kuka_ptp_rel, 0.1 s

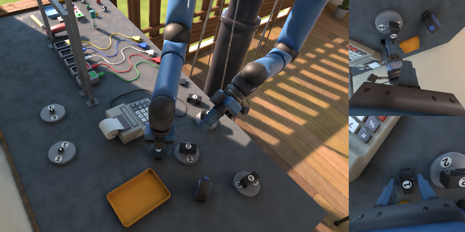R joints -17 28 63 0 -91 -7, 578 -68 898, 0 -1 -100, -40 92 -1, 52. L joints -16 -10 120 11 -58 -46, 515 54 1038, 71 -38 -59, 68 60 43, 0. Torso joints 793. Base. Camera 1015 114 1678, -60 -19 -78, -41 91 9

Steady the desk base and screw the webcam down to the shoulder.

L: GRIP(1.2)
